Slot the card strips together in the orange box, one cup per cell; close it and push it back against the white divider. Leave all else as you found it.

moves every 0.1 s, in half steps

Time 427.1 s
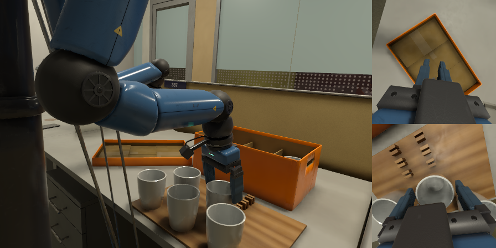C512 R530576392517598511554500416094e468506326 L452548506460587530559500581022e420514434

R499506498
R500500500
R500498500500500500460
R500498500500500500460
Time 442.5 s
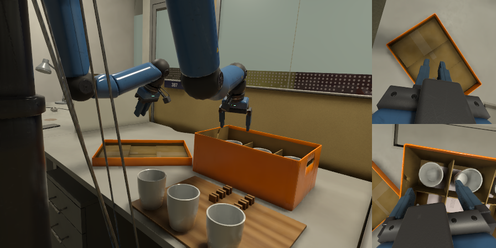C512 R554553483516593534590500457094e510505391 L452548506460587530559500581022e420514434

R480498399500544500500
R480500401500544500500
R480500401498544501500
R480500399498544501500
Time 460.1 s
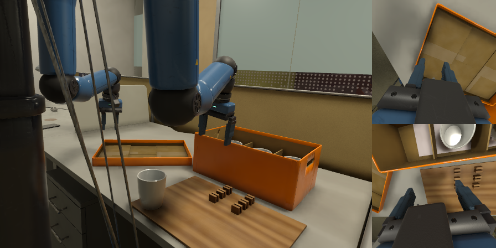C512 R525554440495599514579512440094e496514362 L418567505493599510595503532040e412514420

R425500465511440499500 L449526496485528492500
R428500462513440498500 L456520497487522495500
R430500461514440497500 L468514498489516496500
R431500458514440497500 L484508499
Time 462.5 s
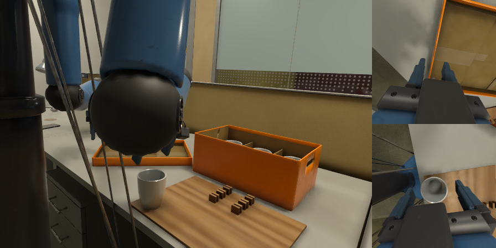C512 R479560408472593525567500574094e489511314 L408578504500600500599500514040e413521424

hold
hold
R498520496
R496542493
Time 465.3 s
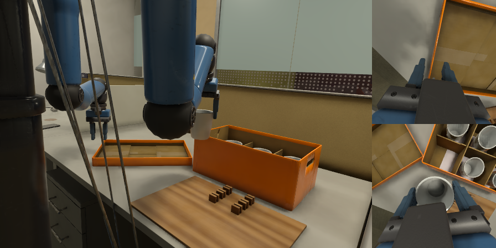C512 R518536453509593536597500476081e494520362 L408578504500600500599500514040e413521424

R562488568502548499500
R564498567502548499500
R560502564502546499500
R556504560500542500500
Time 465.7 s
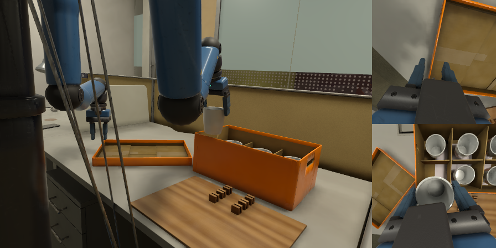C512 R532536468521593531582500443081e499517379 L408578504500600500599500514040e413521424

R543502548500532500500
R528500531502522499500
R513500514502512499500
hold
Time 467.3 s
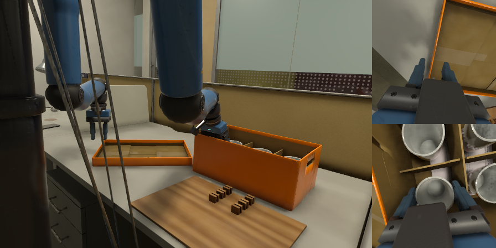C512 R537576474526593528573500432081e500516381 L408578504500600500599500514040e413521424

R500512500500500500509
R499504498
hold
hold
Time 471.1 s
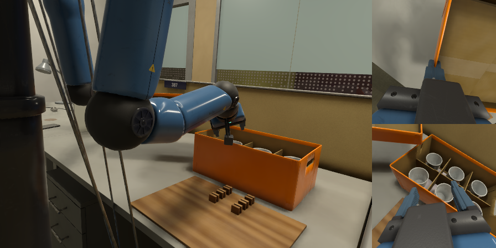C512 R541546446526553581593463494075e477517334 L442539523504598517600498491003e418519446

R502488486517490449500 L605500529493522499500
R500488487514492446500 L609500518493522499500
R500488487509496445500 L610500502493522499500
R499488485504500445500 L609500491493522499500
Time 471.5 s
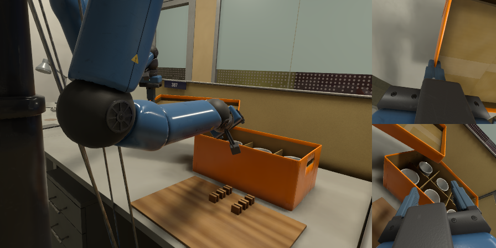C512 R541543443538531587571430494075e473514327 L465539528504599511597499475003e429514457

R497486481502502445500 L608500479494522501500
R499484480501506448500 L600500471494520501500
R498486487501506462500 L573500476493516499500
R499490494500504478500 L541500484495510498500
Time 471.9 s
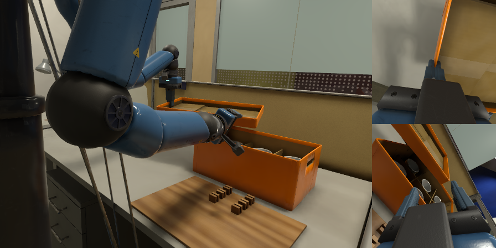C512 R541540439549514586541409491075e473512321 L486539523503600506592500461003e439510461

R501498493497506486500 L527500487497506499500
R501498493496506487500e507500492 L525500488497506499500e512496501
R499496494496506487500 L525500488497506499500
R499494494497506488500 L527500487497506499500
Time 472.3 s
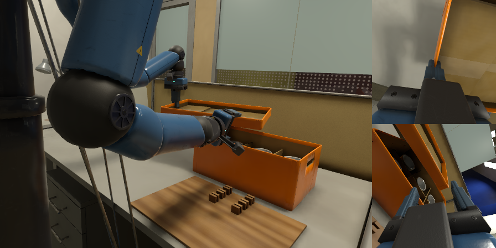C512 R541540437553510584531405491075e474512320 L492540520503600504590500456003e442509461

R499490494497506486500 L531494487497506499500
R499492489495510476500 L548500475496510500500
R499492480490518465500 L575498457494516501500
R500496478486520467500 L591498445495520503500
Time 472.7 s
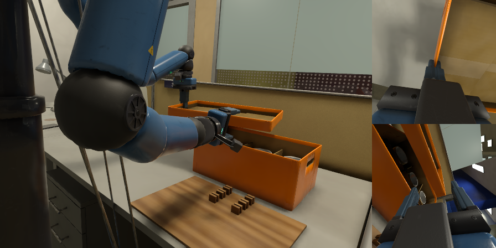C512 R541538435562503579512401494075e479512317 L503539515501600502586500449003e448506461

R501500479486516476500 L595498438496520502500
R502502486491510486500 L592498437497520499500
L587498437498518496500
L571498445498516496500
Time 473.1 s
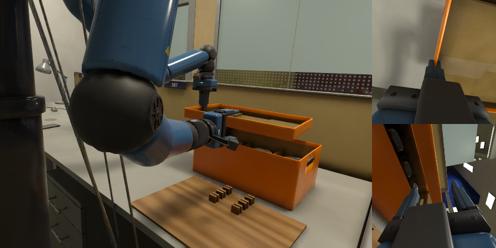C512 R541539432568500573500400500075e483511316 L524539501499600501577501437003e460501458

L553498458499512498500
L532498475499508498500
L513498489
hold
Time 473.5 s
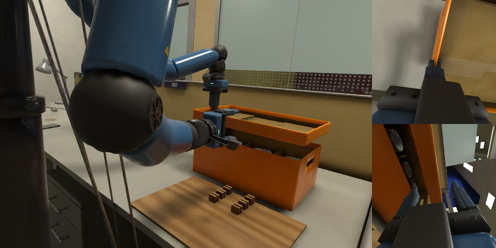C512 R541539432568500573500400500075e483511316 L532539495500600501573501432003e464499456

hold
hold
hold
R515502513
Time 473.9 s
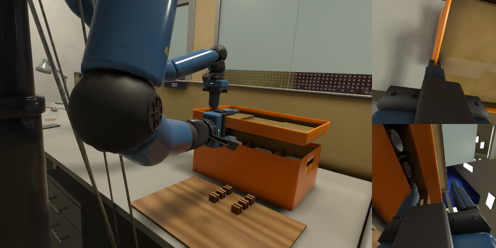C512 R541538432568500573500400500075e482511316 L532539495500600501573501432003e464499456

R527504524503502501500 L500498500497500499500
R531504527
R526502525501500502460
R514500515501500502460
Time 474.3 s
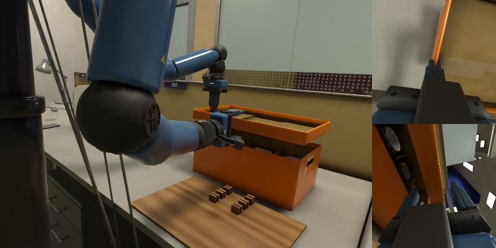C512 R547539438568500573501400499075e481514323 L532539495500600500573500432003e464499457

R504500503500500500460
hold
hold
R500498500500500500460
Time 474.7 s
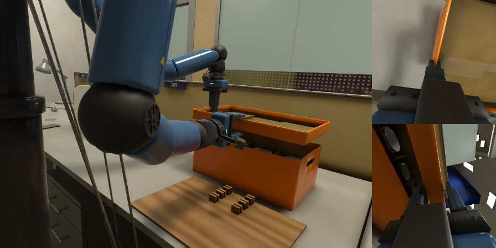C512 R548539438568500573501400499046e481515324 L532539495500600500573500432003e464499457

R498498501500500500460
R498500501500500500490
R500500500500500500490
R500500500500500500490
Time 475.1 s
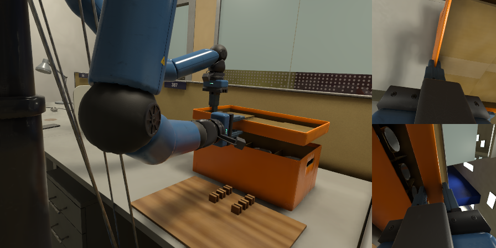C512 R548539438569500573501400499038e481515324 L532539496500600500573501432003e464499457

L499500498499500498523
hold
hold
R500498500 L500498500
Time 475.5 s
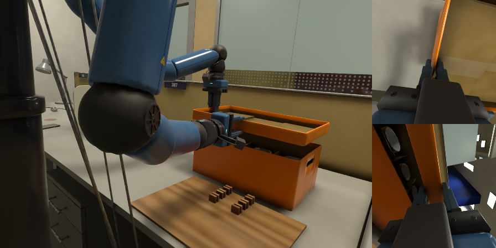C512 R548540438568500573501400499038e481515324 L532539495500600500573500432021e464499457

hold
hold
L499496498
L499476498
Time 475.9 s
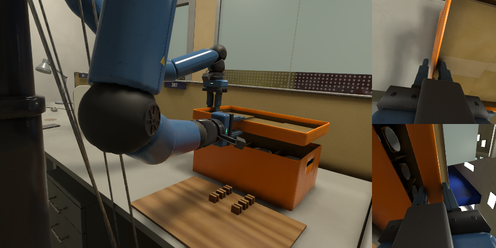C512 R548539438569500573501400499038e481515324 L532539495500600500573500432026e464499457

L497456504502500499500
L482452522505500493500
L460460542509500487500
L445476556510500488500
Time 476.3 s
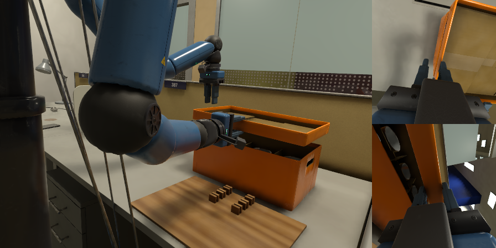C512 R548539438569500573501400499038e481515324 L528530500506600504573499432026e461500458

R498496501502500499500 L438490564508500494500
R498488501508500503500 L434496566506500495500
R500478500517500507500 L439498561506498495500
R500462500529498513500 L452498548506498495500
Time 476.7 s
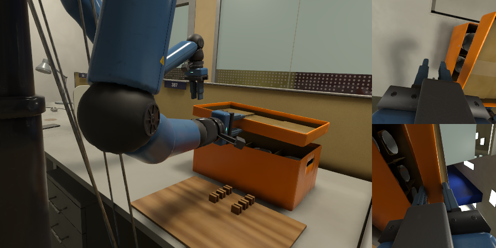C512 R547537438568498573505400493038e481515324 L513528514511599510573499432026e452504461

R501448502539498516500 L467496534506500495500
R502436504550496520500 L482498518
R502430504556492524500
R504430505556490528500
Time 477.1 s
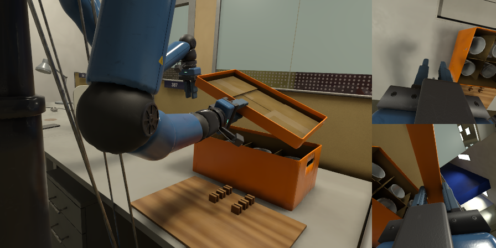C512 R548524439567484572522411460038e481515324 L509528518513598512573499432026e449506462

R504434505557488530500
R503440505555486531500
R503446505552484530500
R503452505551482531500
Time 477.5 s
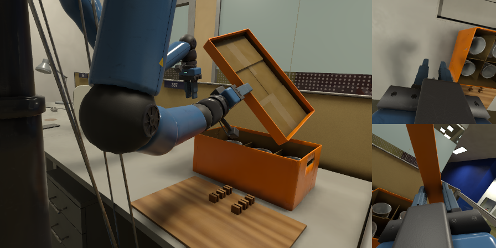C512 R549511440565471570546442433038e481515326 L509528518513598512573499432026e449506462

R502460504548480534500
R502468504546480535500
R502476504545480538500
R501486502542478540500
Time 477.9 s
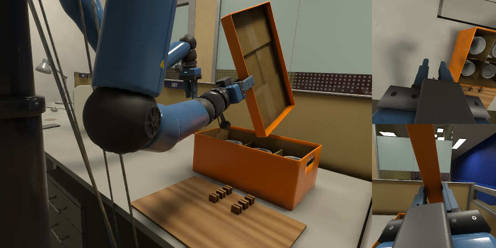C512 R549504441564465568568484428038e481516327 L509528518513598512573499432026e449506462

R500496500538478542500
R498506501537480544500
R498512501535480545500
R497522499533480549500
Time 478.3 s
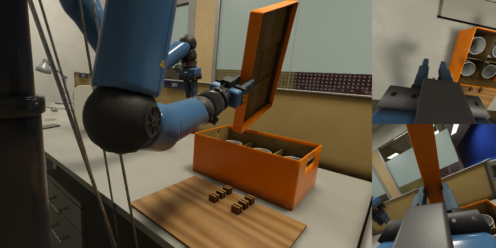C512 R549505441565468569576528442038e481516327 L509528518513598512573499432026e449506462

R496530497531482549500
R496538500530484552500
R497546499529486555500
R497552499527490556500
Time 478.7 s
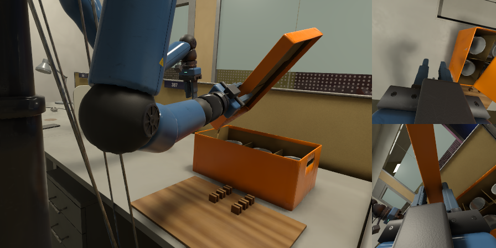C512 R549514441567480572562569462038e481515325 L509528518513598512573499432026e449506462

R497556499524492557500
R498560501524494559500
R498564501524496559500
R499558503519498553500
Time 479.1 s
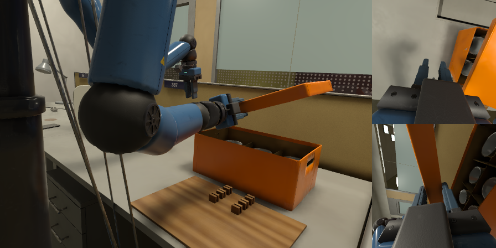C512 R548528441568499573524595479038e481515324 L509528518513598512573499432026e449506462

R501548502517502543500
R501536502513502531500
R501524502508502521500
R500508500504502509500
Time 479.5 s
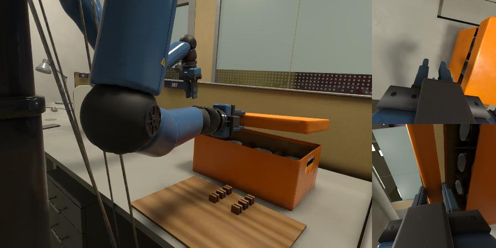C512 R549537441568511573497599487038e481515325 L509528518513598512573499432026e449506462

R500500500501500502500
R500498500
R500496500502500499500
hold
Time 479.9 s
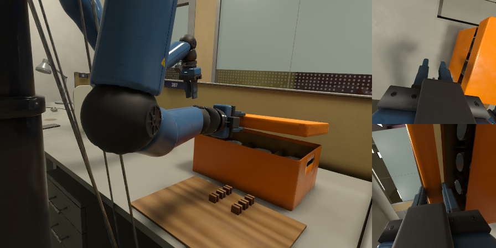C512 R549537441568512573495599488038e481515325 L509528518513598512573499432026e449506462

hold
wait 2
R500496500
R500494500
hold
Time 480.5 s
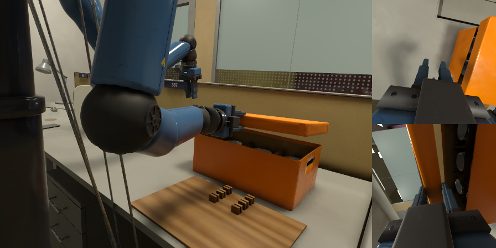C512 R549537441568512573495599488038e481515325 L509528518513598512573499432026e449506462

hold
hold
R496512502502498499500
R495526503
R497532504502498499500
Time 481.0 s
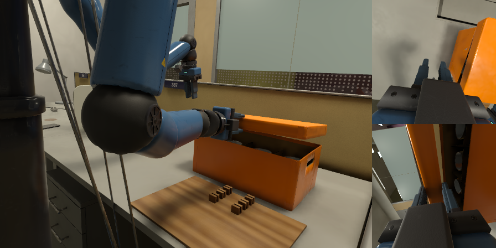C512 R548540442567512573495599488038e482515325 L509528518513598512573499432026e449506462

R498534501
R499528494502500499500
R497518490
R498516487504500498500
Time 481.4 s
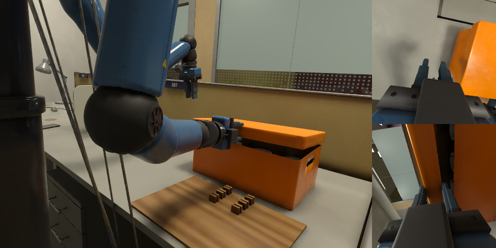C512 R548546441567511574496599489038e482516326 L509528518513598512573499432026e449506462

R497516490
R499518494506502499500
R498520496506502499500
R497520499505500497500
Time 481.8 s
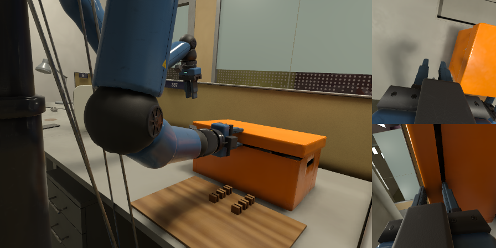C512 R548551439567508574496600493038e482516327 L509528518513598512573499432026e449506462

R497520499505500497500
R499522498507500496500
R497526499506500495500
R497526499506500495500
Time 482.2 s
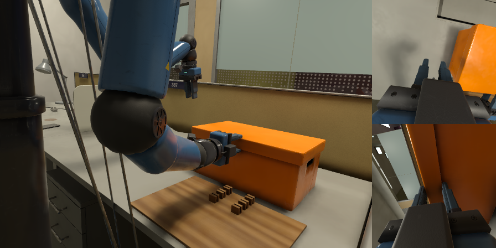C512 R547556439567503574499600497038e483517329 L509528518513598512573499432026e449506462

R497524499507500496500
R500514500505500497500
hold
hold
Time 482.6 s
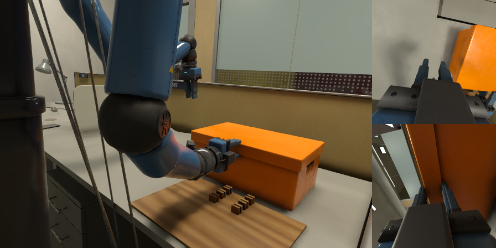C512 R547560439567500574500600500038e484517332 L509528518513598512573499432026e449506462

hold
R499498498502500499525
hold
hold
hold
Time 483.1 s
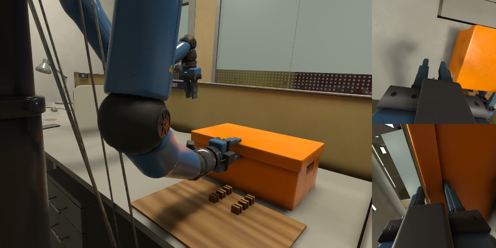C512 R547559439567499574500600501054e484517332 L509528518513598512573499432026e449506462

hold
hold
R489500492
R473500476
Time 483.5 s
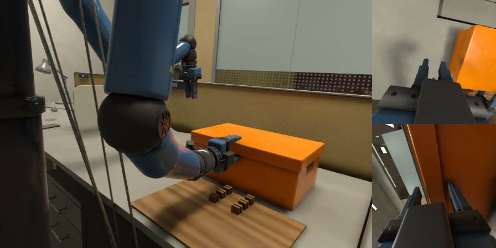C512 R546559438567499574501600501063e484517331 L509528518513598512573499432026e449506462

R469494459491498495500
R480486454476496487500
R494478456464494480532
R506472462455490477500
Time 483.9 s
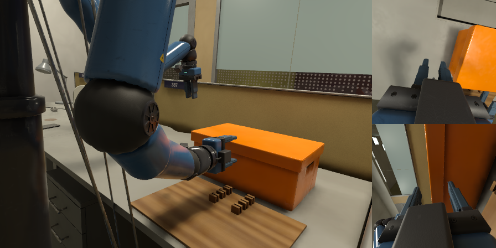C512 R542557429565505576510598485063e480513320 L509528518513598512573499432026e449506462

R513470467450488475500
R516468468449488474500
R517468476449486474500
R520472486449484474500
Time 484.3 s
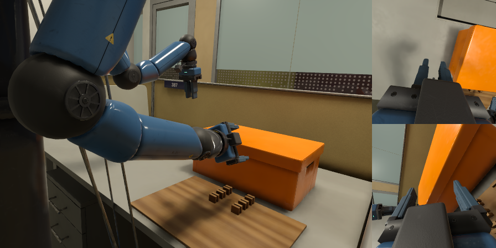C512 R545550422561522576532581451094e465508318 L509528518513598512573499432026e449506462

R531474496451480473500
R542476504452478474500
R555476513454476474500
R572476516454476474500
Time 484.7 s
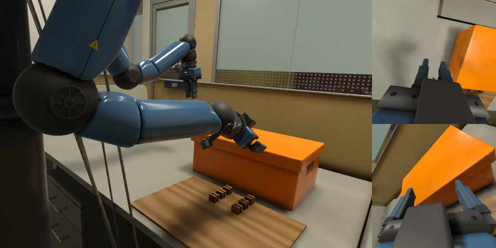C512 R555544423555538575556550434094e461511329 L509528518513598512573499432026e449506462

R580476514453474476500
R582482509453474476500
R577488503453474476500
R571494494451476477500
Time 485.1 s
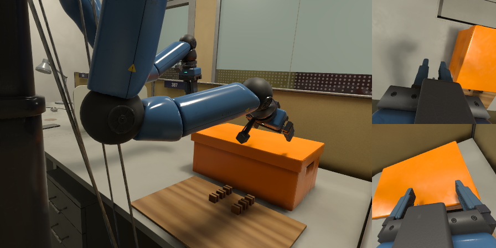C512 R572540425549553569575513436094e475519344 L509528518513598512573499432026e449506462

R563498487452476479500
R557500484452474479500
R553502481451474482500
R550504480452474483500
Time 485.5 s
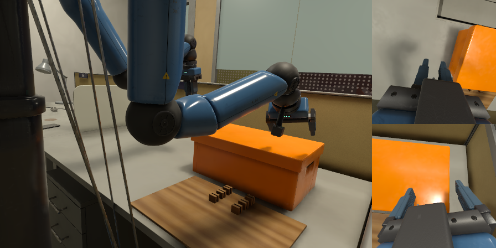C512 R586540422547569556586479454094e490521353 L509528518513598512573499432026e449506462

R548504479450472484500
R545506478451470486500
R540504478452470488500
R538502477451468491500
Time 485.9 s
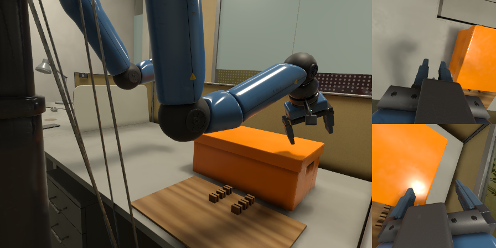C512 R596541417545581538589457486094e503520360 L509528518513598512573499432026e449506462

R539502479450466493500
R540504481452466497500
R539506483454466502500
R539508488457464508500
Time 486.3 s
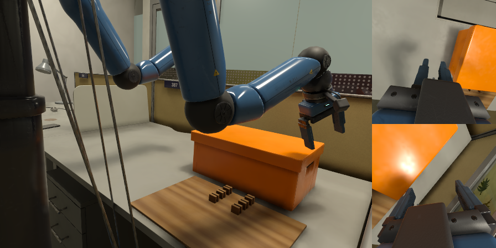C512 R605543413540590518586457526094e515517367 L509528518513598512573499432026e449506462

R538518499461462515500
R535532512466460521500
R527548523474460528500
R516562532484464535500
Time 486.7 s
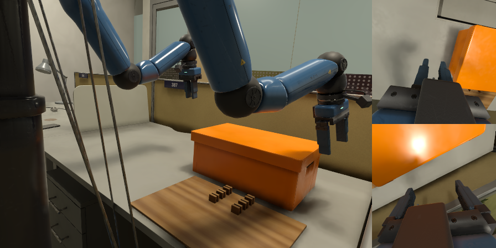C512 R612550415522598502578481560094e531509376 L509528518513598512573499432026e449506462

R506562535493470535500
R497546526498478528500
R493526512500488518500
R495510503499496507500
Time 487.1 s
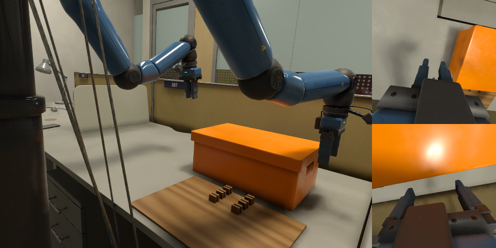C512 R613560421500600500568500573094e542501382 L509528518513598512573499432026e449506462

hold
R498498501
hold
hold
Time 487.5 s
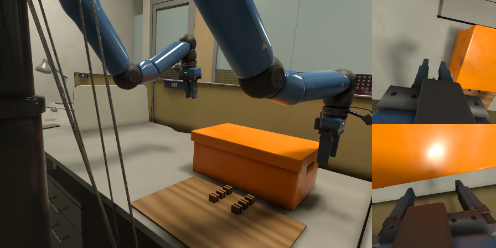C512 R612560421500600500568500574094e542500382 L509528518513598512573499432026e449506462

hold
R500502500
R500502500
hold
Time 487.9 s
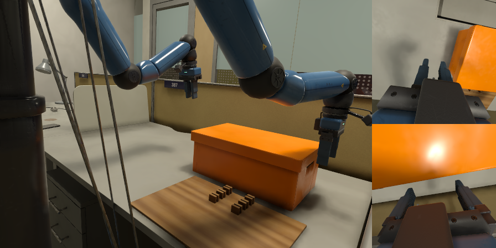C512 R612561421500600500568500574094e543500382 L509528518513598512573499432026e449506462

hold
R486500513
R472500525
R469500528
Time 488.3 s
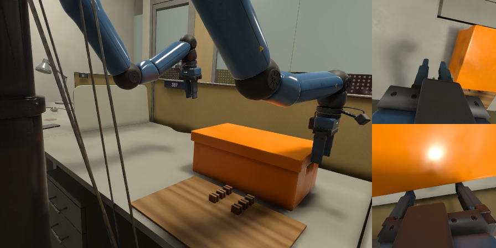C512 R609561425500600500568500574094e541501383 L509528518513598512573499432026e449506462

R469500528
R458500538504500505500
R443502552508500507500
R434502561509498509500
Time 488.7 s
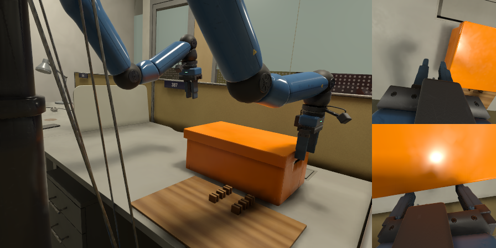C512 R599561433497600503568500573094e536503385 L509528518513598512573499432026e449506462

R430502566509498509500
R425500570509500509500
R423500571510500511500
R423502571510500511500
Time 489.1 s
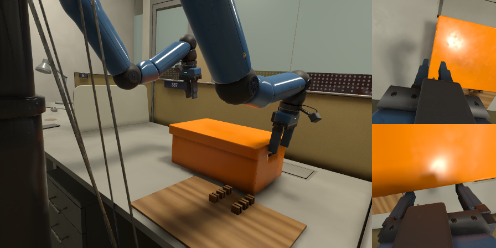C512 R583562448490599509568500573094e530505388 L509528518513598512573499432026e449506462

R425502570509500509500
R425500570509498509500
R426500572509498509500
R426500572509500509500
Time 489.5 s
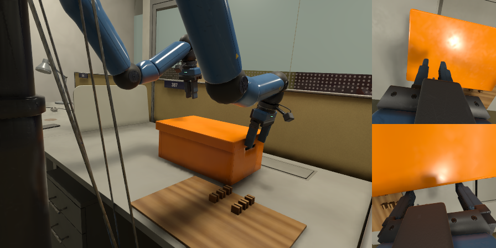C512 R567562463484598515568500573094e525505393 L509528518513598512573499432026e449506462

R425500570509500509500
R425500570509498509500
R426500572509498509500
R426500572509500509500
